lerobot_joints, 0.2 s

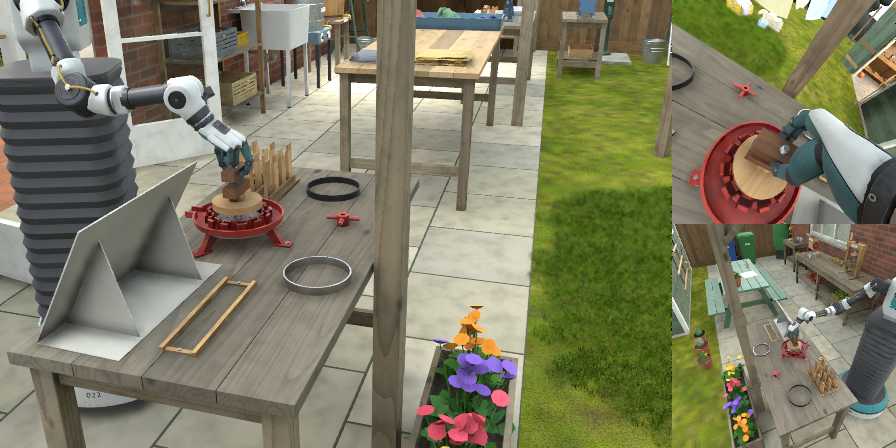R joints 25 37 71 36 -61 11, 542 -519 955, 5 14 -99, 94 -35 0, 31, tips 15 23 124, 23 69 125, 6 70 125, -10 43 56, -22 42 51. Torso joints 461. Base. Camera 705 -2153 1509, 5 92 -40, 100 -6 -1
{"j1.pos": 24.6, "j2.pos": 37.4, "j3.pos": 71.0, "j4.pos": 35.6, "j5.pos": -61.2, "j6.pos": 11.2, "grip.pos": 32, "thumb_x.pos": 14.9, "thumb_y.pos": 23.5, "thumb_z.pos": 124.3, "index_x.pos": 23.3, "index_y.pos": 69.4, "index_z.pos": 125.3, "middle_x.pos": 6.0, "middle_y.pos": 69.6, "middle_z.pos": 125.0, "ring_x.pos": -10.1, "ring_y.pos": 43.4, "ring_z.pos": 55.7, "little_x.pos": -22.0, "little_y.pos": 41.9, "little_z.pos": 50.9, "t1.pos": 460.9, "forward.pos": 0.0, "left.pos": 0.0, "turn_left.pos": 0.0}

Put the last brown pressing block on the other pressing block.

{"j1.pos": 24.7, "j2.pos": 36.3, "j3.pos": 68.4, "j4.pos": 35.2, "j5.pos": -58.9, "j6.pos": 9.9, "grip.pos": 17, "thumb_x.pos": 16.5, "thumb_y.pos": 39.5, "thumb_z.pos": 120.3, "index_x.pos": 22.4, "index_y.pos": 61.3, "index_z.pos": 123.3, "middle_x.pos": 5.8, "middle_y.pos": 62.3, "middle_z.pos": 122.7, "ring_x.pos": -10.2, "ring_y.pos": 43.1, "ring_z.pos": 55.6, "little_x.pos": -21.6, "little_y.pos": 41.9, "little_z.pos": 50.9, "t1.pos": 460.9, "forward.pos": 0.0, "left.pos": -0.1, "turn_left.pos": 0.0}
